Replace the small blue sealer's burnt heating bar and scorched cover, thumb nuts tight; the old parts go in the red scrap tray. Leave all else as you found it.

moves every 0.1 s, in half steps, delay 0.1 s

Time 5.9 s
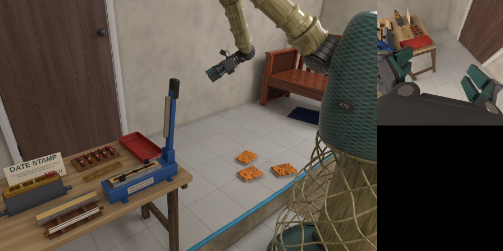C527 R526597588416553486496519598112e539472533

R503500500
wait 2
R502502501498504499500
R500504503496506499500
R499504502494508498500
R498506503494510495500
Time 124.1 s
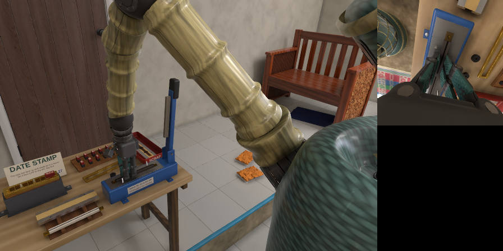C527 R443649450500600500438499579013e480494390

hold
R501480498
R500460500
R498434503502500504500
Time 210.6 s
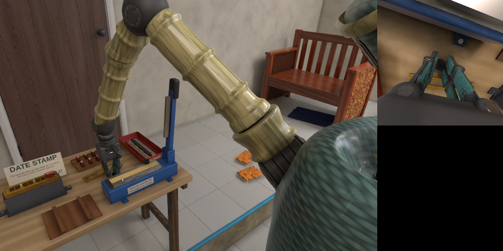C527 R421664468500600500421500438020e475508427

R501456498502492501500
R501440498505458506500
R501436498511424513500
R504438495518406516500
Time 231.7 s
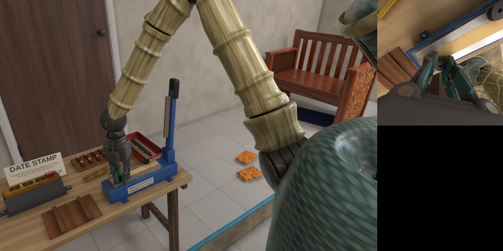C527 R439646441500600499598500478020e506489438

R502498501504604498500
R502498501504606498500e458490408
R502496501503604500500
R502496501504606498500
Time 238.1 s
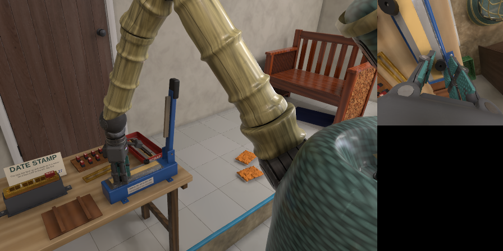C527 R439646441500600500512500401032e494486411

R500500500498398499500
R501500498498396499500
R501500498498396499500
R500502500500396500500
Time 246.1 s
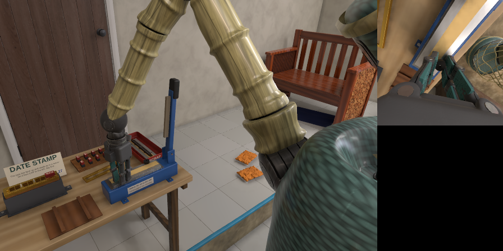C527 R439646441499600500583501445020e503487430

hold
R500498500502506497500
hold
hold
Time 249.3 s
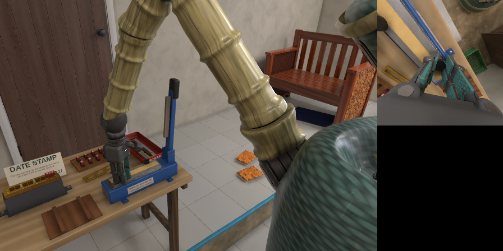C527 R439647441499600499474499404020e492487406

R502496501501536498500
R502496501501532496500
R502496501501520496500
hold
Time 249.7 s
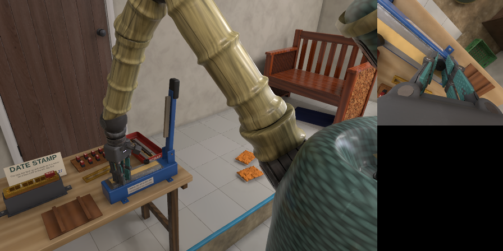C527 R439647441499600499453499412020e490488402

R502496501501504498500
hold
hold
R502496501501502498500
R500496503501510498500
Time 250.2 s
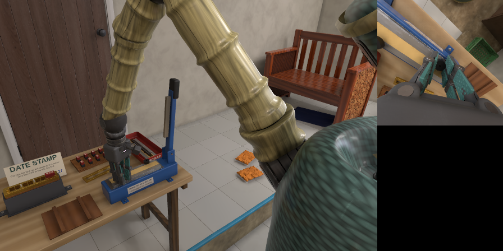C527 R439647441499600499451499413020e489488401

R502496504501544498500
R500494503501574498500
R500500500500482500500
hold
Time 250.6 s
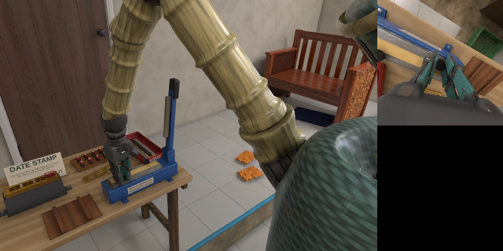C527 R439647441499600499429498430020e487489396

R502500501498474499500
hold
hold
R500500500501510498500
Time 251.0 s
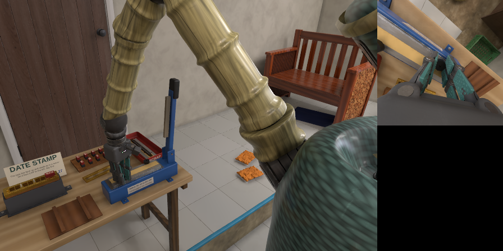C527 R439647441499600499447499416020e490488401

R500500500502520497500
R500498500502524497500
R500498500502522497500
R502498501502514497500
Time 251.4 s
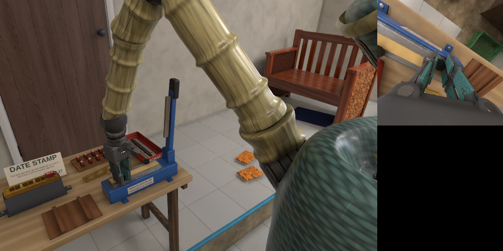C527 R439647441499600499437499422020e488488398

hold
hold
R500498500501514498500
R500498500501526498500
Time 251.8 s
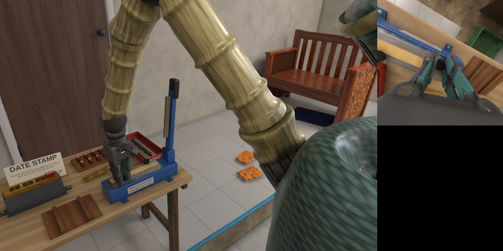C527 R439647441500600499433499426020e488489396

R500498500501534498500
R500498500501534498500
R500498500502534497500
R500498500501534498500
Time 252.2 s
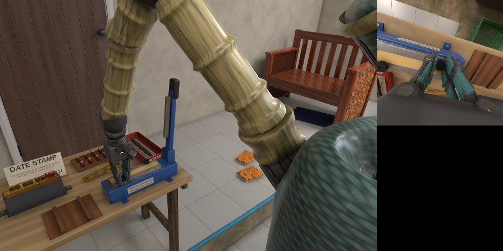C527 R439647441499600499419499441020e486490392

R500498500501534498500
R502498501501530498500
R500498500501520498500
hold
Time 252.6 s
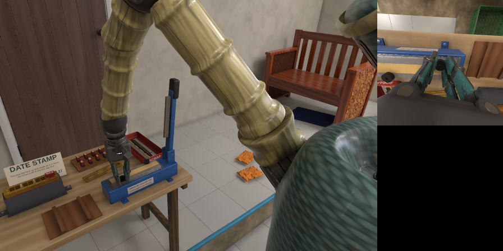C527 R439647441499600499408499461020e484491388

hold
R502496501501502498500
R502496501501510498500
R502494501501540498500e480518453
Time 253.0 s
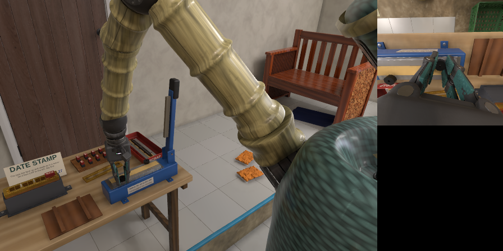C527 R439647441499600499406499465020e483492386

R502494501501572498500
R501498498500492500500
hold
hold
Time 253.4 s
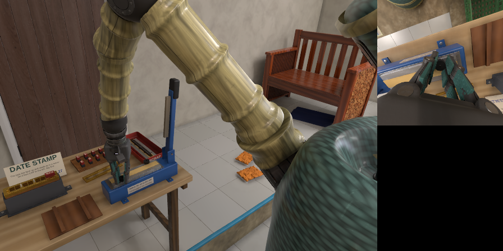C527 R439647441499600500402499483020e481493383

hold
hold
R501498498501508498500
R501498498502518497500
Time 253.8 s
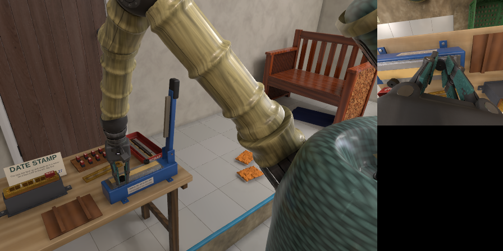C527 R439647441499600499404499473020e482493384

R501498498501524496500
R501498498500522497500
R501498498501514498500
hold
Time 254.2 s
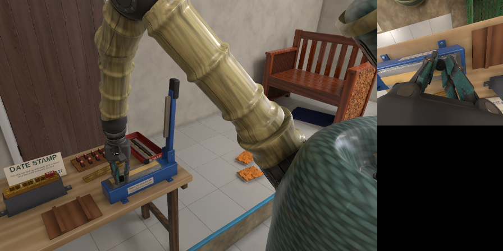C527 R439647441499600499401499488020e481494381

hold
R502496501501502498500
R502496501501510498500
R502496501501542498500
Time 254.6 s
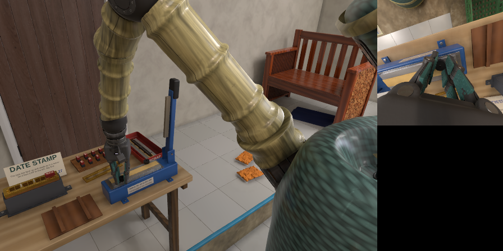C527 R439647441499600499400499491020e480494380

R502494501501572498500
R501498498500488500500
hold
hold
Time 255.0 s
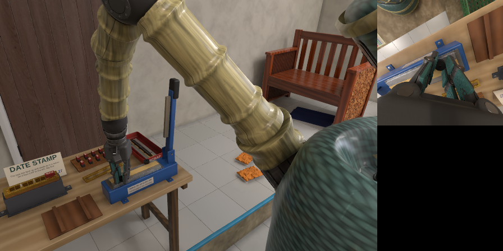C527 R439647441498600500400498499020e479496378

hold
hold
R501498498501510498500
R501498498502520497500
